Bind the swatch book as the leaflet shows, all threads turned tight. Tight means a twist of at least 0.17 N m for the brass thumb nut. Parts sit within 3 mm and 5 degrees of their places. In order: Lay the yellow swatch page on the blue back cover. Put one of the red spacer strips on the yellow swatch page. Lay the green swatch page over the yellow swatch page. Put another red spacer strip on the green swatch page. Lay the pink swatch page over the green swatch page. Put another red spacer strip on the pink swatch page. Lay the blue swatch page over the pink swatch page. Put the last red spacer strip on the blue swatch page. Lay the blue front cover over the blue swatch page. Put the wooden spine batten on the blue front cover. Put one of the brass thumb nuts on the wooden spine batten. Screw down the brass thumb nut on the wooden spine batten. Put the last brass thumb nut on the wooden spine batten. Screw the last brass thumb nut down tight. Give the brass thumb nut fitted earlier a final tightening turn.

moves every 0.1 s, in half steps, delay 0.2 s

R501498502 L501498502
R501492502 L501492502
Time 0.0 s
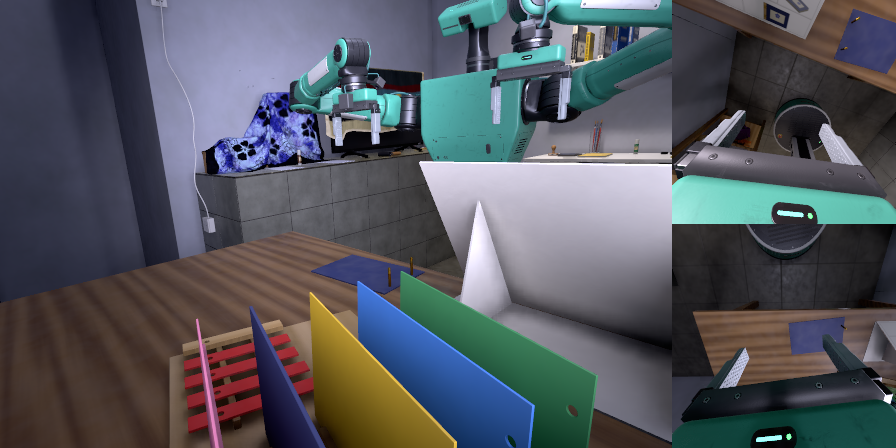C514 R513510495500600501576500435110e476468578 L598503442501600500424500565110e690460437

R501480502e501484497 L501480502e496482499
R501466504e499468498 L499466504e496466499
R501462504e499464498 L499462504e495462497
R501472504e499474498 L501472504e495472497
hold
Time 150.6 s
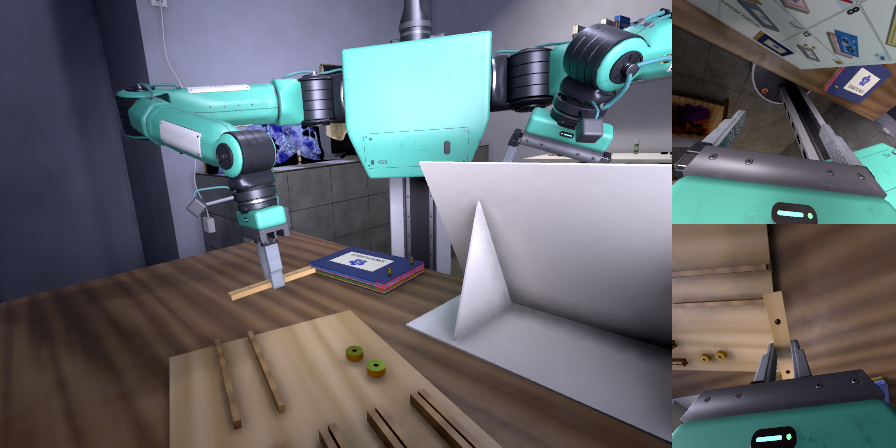C514 R476563397515599495447512584021e399484457 L586532406488589545415468541110e683472400

R586502567496486495500e518512469
R591502561497488499500e526512450
R595500556499488503500e540514428
R597498549502490506500e561518409
R599496540503492510500e576514396
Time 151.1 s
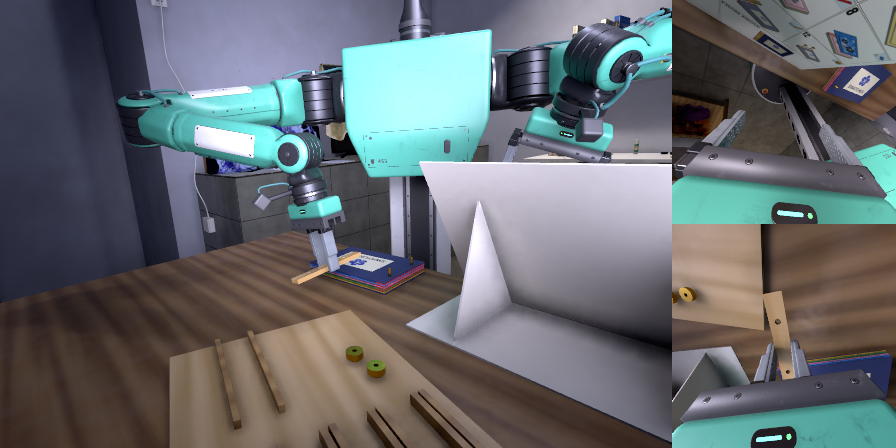C514 R497564413518598494438516577021e402487451 L586533406488589545415468542110e683472400

R602498537504492511500e597518389
R601496533502492514500e612514391
R600494529504494513500e624510400
R596494524505494515500
R580502521504494513500
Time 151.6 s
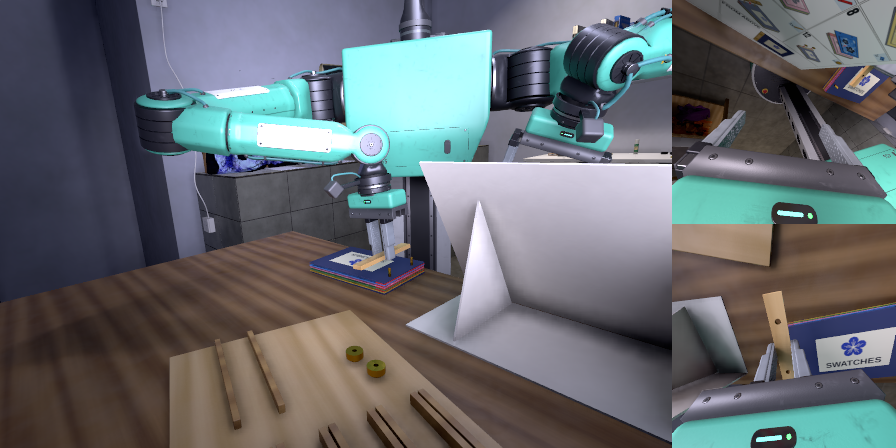C514 R526563423507600498430506571021e432492419 L586533406488589545415468542110e683472400

R553514515502496508500
R525518507501500504500
R508512504
R503506503
hold
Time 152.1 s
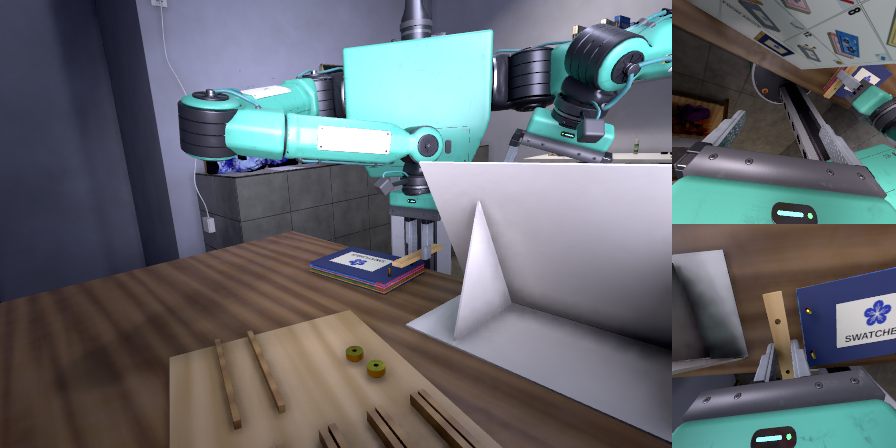C514 R539566426499600500428499570021e450495409 L586533406488589545415468542110e683472400

hold
hold
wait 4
R497498503
hold
hold
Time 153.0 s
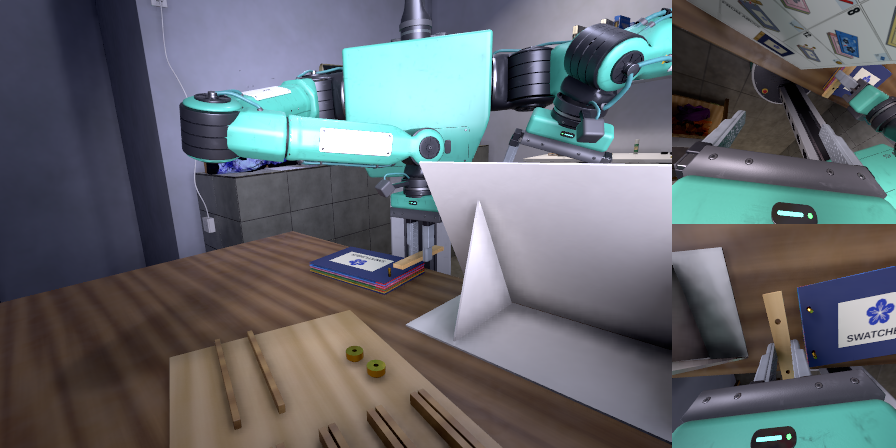C514 R539566426499600500428499570021e451496409 L587533406488589545415468541110e683472400

hold
R486502515500498500500
R472506530
R466508538
R466508538
R474510529
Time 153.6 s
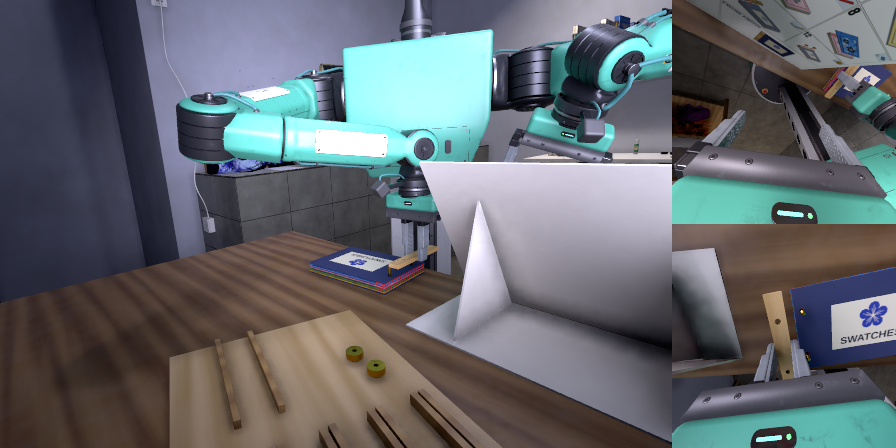C514 R537567429499600500428499569021e448496410 L587533406488588545415468541110e683472400

R483512518
R492514509501498502500e496502501
R497514503e500502500
R501512502500500500500e498504501
R499512503
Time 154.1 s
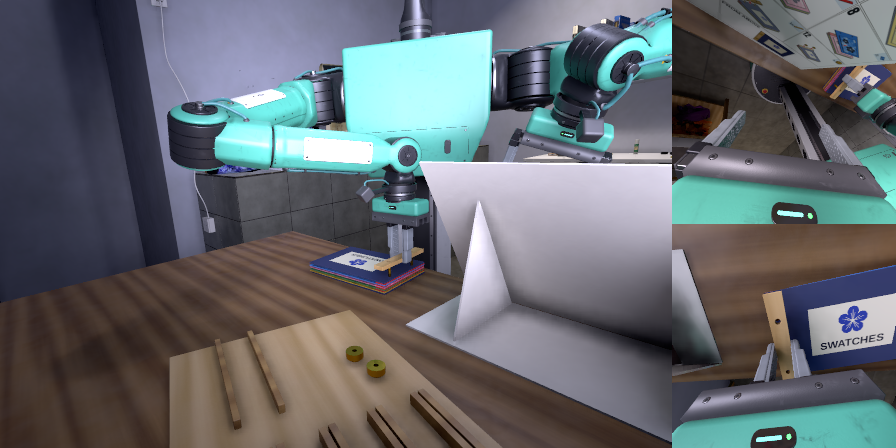C514 R531570435499600501427499569021e443498413 L586533406488589545415468542110e683472400

R499512503
R499514503
hold
hold
hold
hold
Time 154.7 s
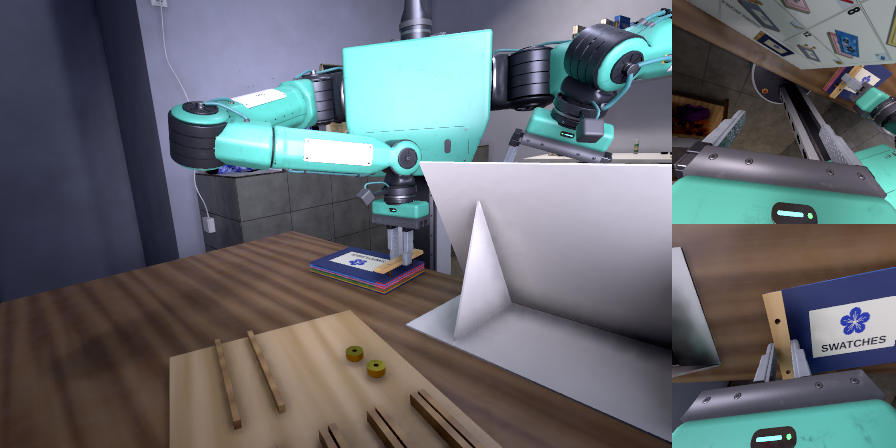C514 R531571435499600500427499568021e443498413 L586533406488589545415468542110e683472400

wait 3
R499500503
R499486503
R499472503
R501464502
R505466496
R513474488
R526484475499500498500
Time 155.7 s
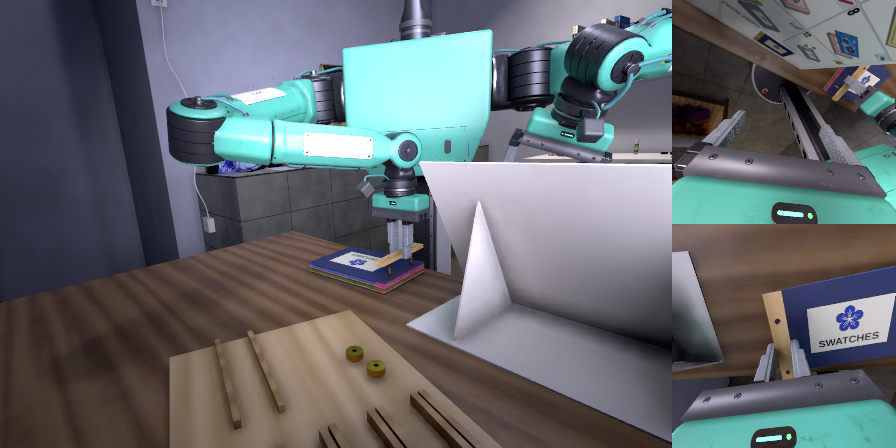C514 R531566435499600501427499569021e443496412 L586532406488589545415468541110e683472400

R535496466e527492485
R528508470497502499500
R517516482
R508512493
R504506499
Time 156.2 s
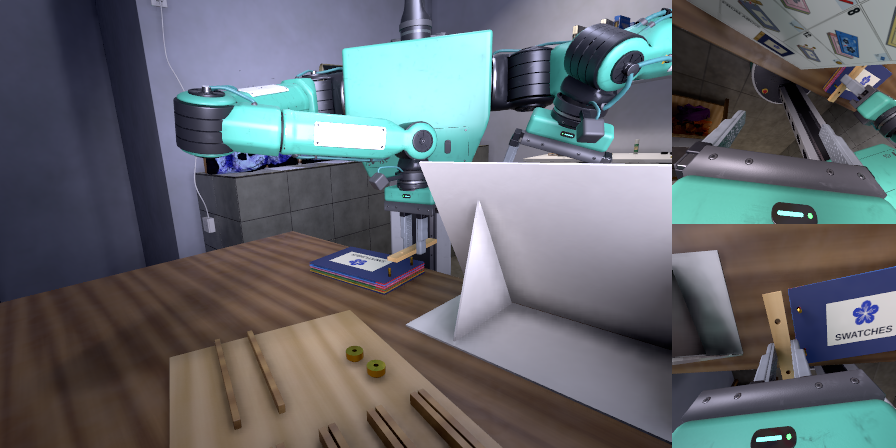C514 R537564428499600500428499569021e449494409 L587533406488588545415468541110e683472400

R500502500
hold
hold
R499500503
hold
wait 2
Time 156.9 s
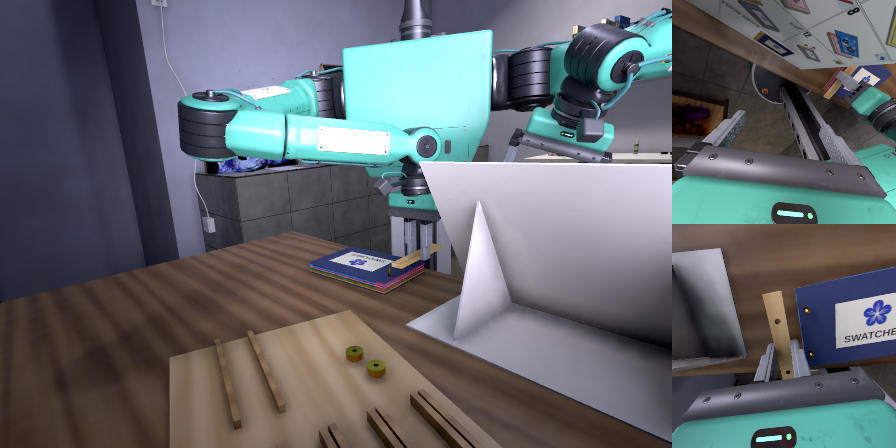C514 R539566427500600499428500569021e450495409 L586533406488589545415468542110e683472400

R488504514
R475508527
R467510536
R467510536
R477512526
R486514517
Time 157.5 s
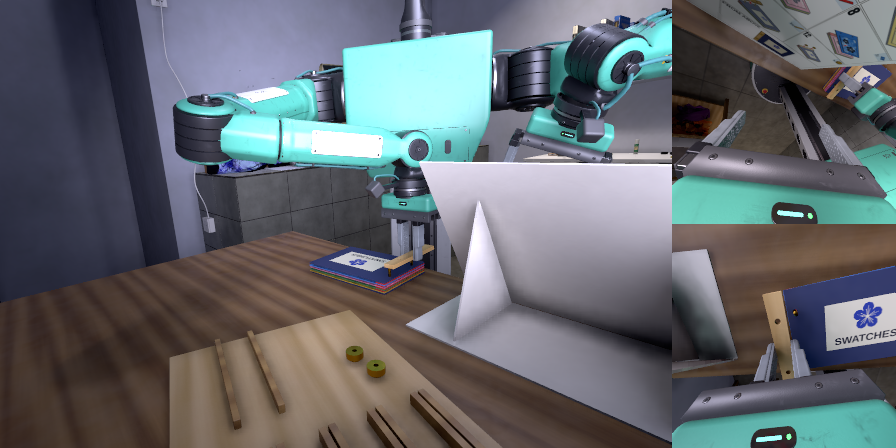C514 R534568432500600499428500569021e445497412 L586533406488589545415468541110e683472400

R492514509
R497512503
R499512503
R499510503
R499506503
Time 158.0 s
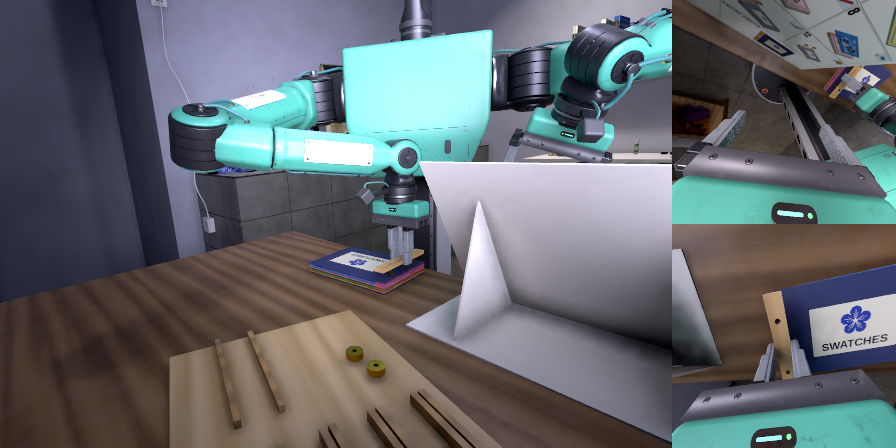C514 R531571435500600500428500569021e443500413 L587533406488589545415468541110e683472400

R499504503
hold
hold
hold
hold
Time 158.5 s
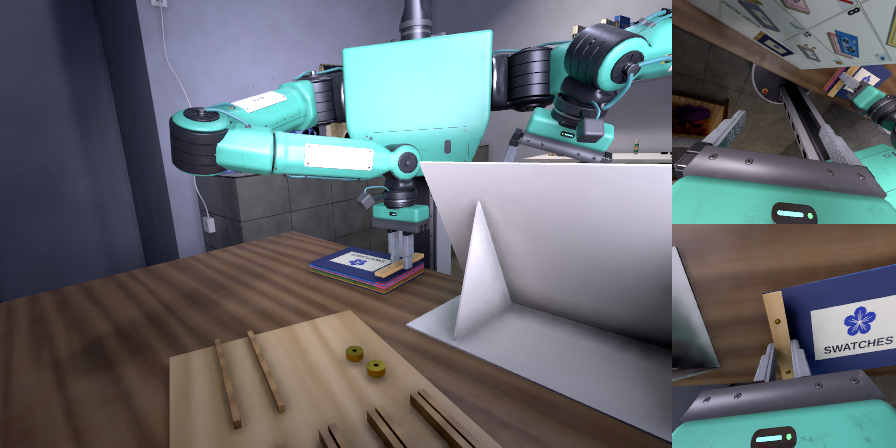C514 R531573435500600500428500569021e443501413 L586533406488589545415468542110e683472400

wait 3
R498500501498500501500
hold
R500504500e505492496
R500506500e501494497
R500506500e501504502
R499506503
hold
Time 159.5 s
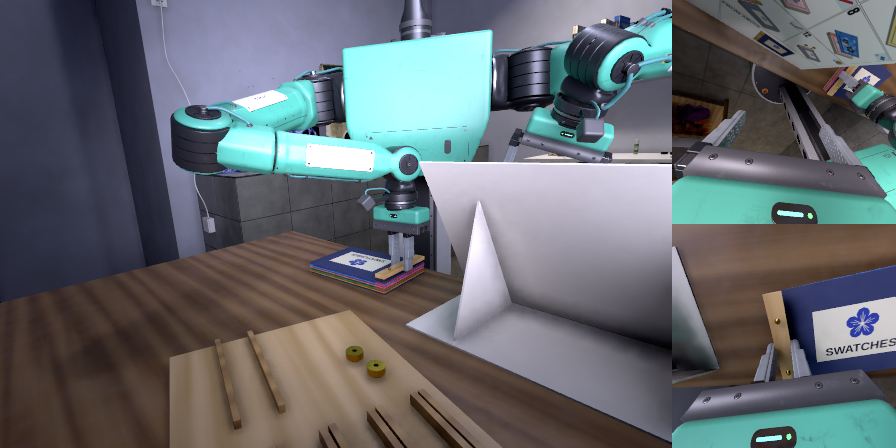C514 R531574434499600499428500569021e444500413 L587533406488589545415468542110e683472400

hold
hold
R499502503500500500511
hold
hold
hold
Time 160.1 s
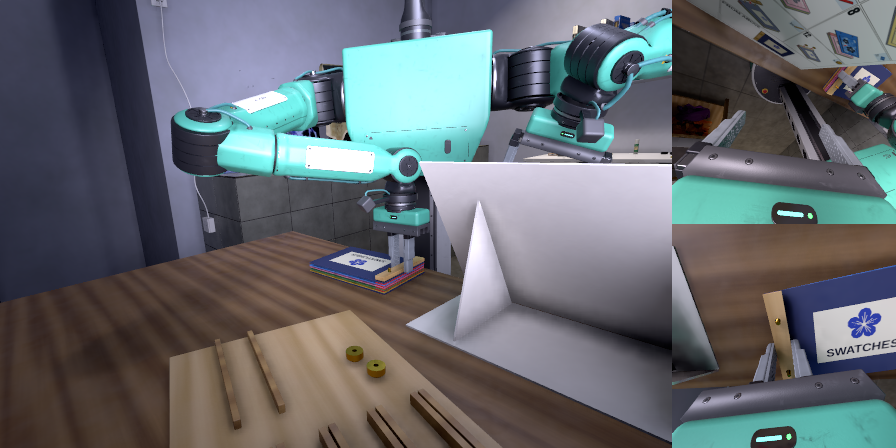C514 R531575434499600499428500569031e444501413 L587533406488589545415468541110e683472400

R497498503
R497476503
R494452502498498501510
R483438486498490501500
R468440470500480500500e458436513
R451460452500472500500e440438528
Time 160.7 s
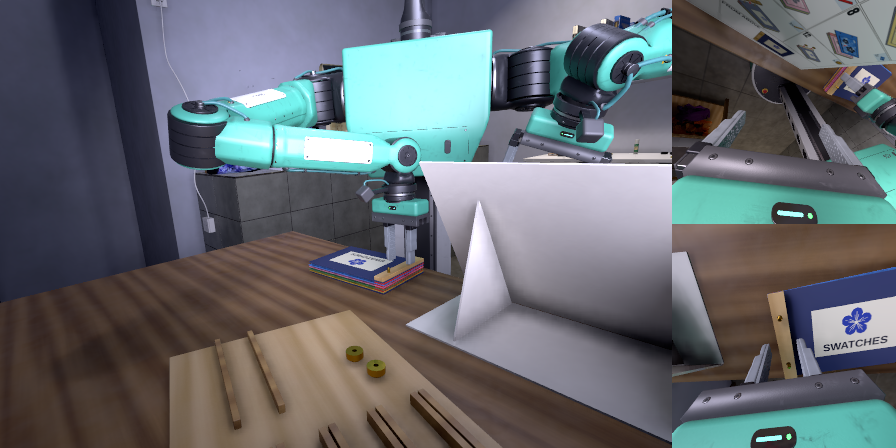C514 R530566433499600498426500567042e442495413 L587533406488589545415468542110e683472400

R441482441497466499500e433452540
R440494435497464499500e436462543
R444496430498462501500
R450496421498462501500
R452498416500462500500
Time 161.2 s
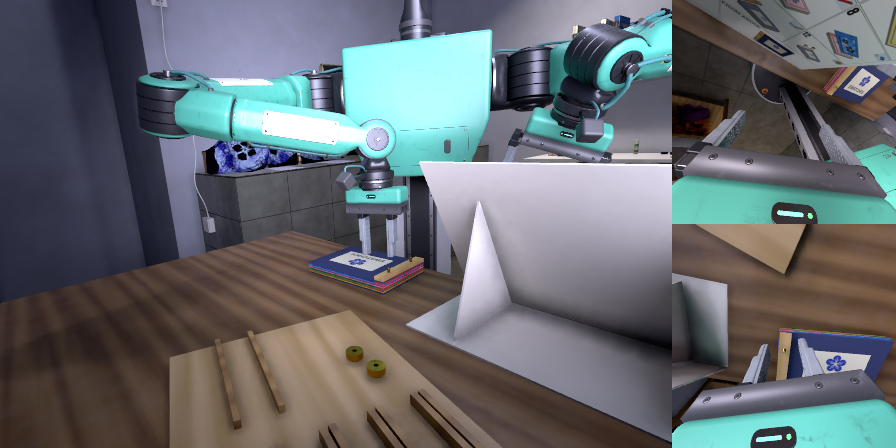C514 R516561417501600497409502542042e426482422 L586532406488589545415468542110e683472400

R461496410500462500500
R467498403501464502500e497484499
R474498397501466502500e513486489
R482498397501468502500e523490480
R488498397501468502500
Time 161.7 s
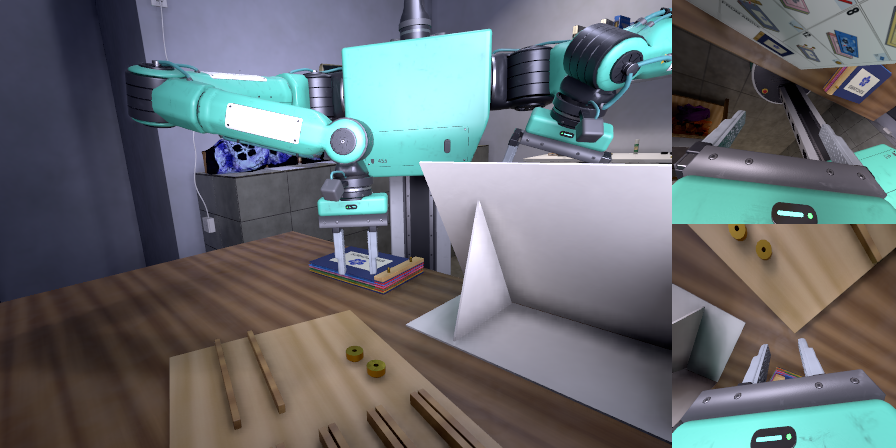C514 R506561392501600499400501510042e423478425 L586533406488589545415468542110e683472400

R493502397500470500500
R496514413500476500500
R498526429500482500500
R499534458501490502500
R499536484500494500500
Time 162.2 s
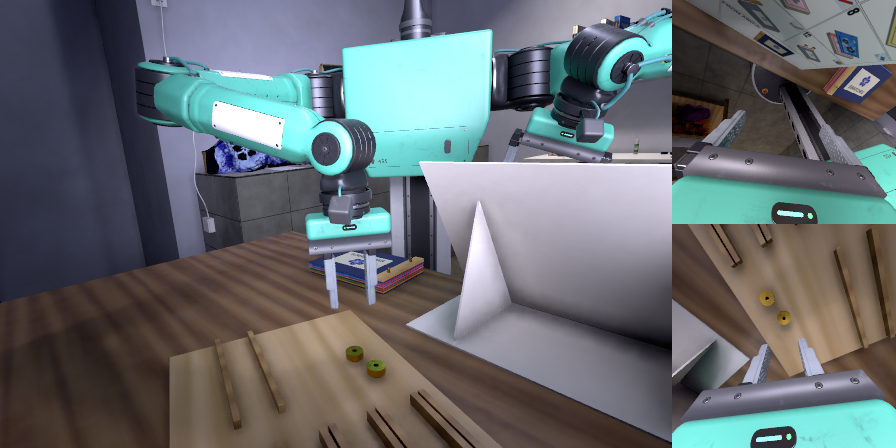C514 R504563368500600500401500487042e429479419 L586533406488589545415468542110e683472400

R499526498498498501500
R499514503
hold
R499500503
hold
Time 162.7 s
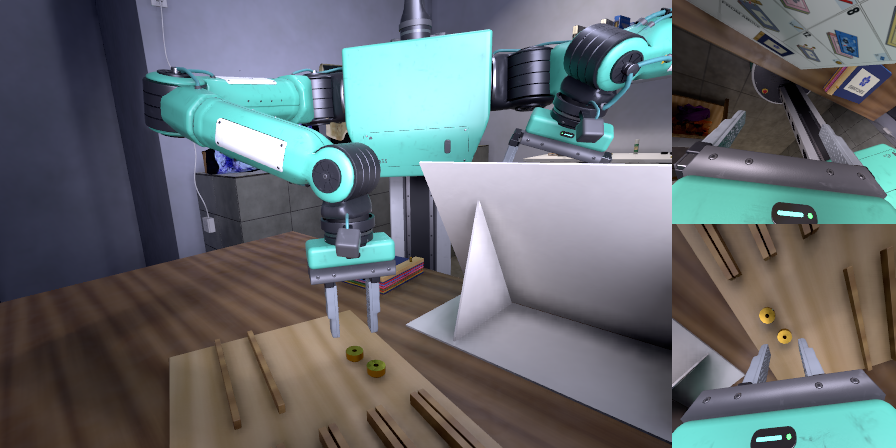C514 R504570364500600500401500483042e433484417 L586533406488589545415468542110e683472400

hold
R497512499
R497526497499500498500
R497528497
R497524499
R501522502
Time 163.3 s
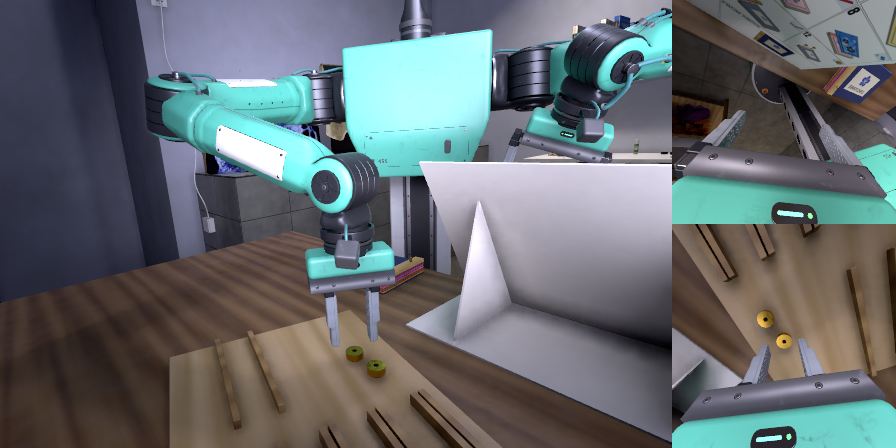C514 R503574363500600500401500484042e434487417 L586533406488589545415468541110e683472400

R499518503
R499510503
hold
hold
R501498502500500500460
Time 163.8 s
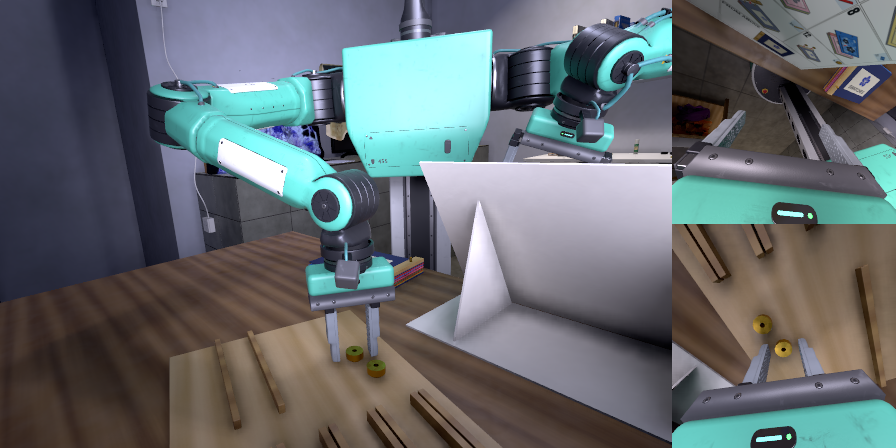C514 R503578363500600500401500483042e435489416 L586533406488589545415468542110e683472400

R499498503500500500460
R499498503500500500460
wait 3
R499498503500500500471
hold
hold
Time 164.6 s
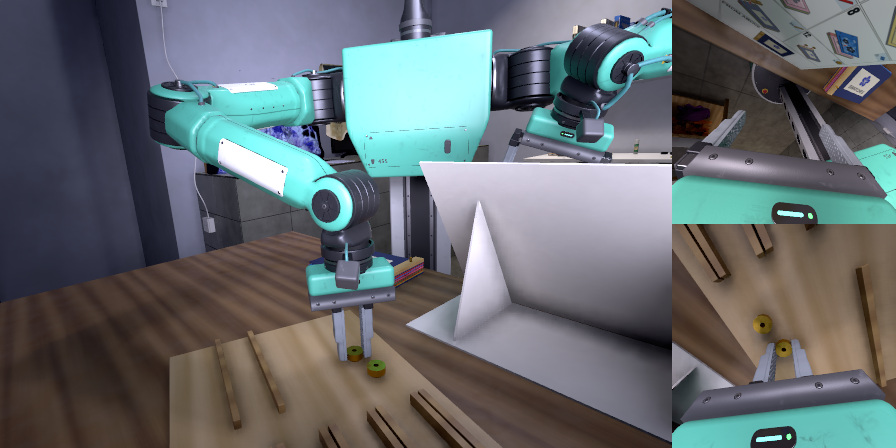C514 R503578363500600500401500483022e435489416 L586533406488589545415468541110e683472400

hold
R501474502
R501446502
R498424501e490456503
R499414504e487450506
R506420525e484458509
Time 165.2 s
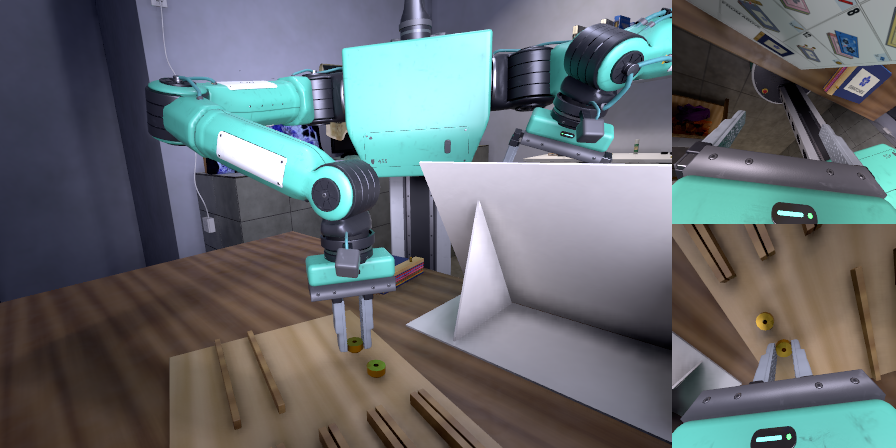C514 R503571363500600500401500484022e433484417 L586533406488588545415468541110e683472400

R514438550e485466511
R520466577e481476514
R526488597500500500500
R529500606
R532500607
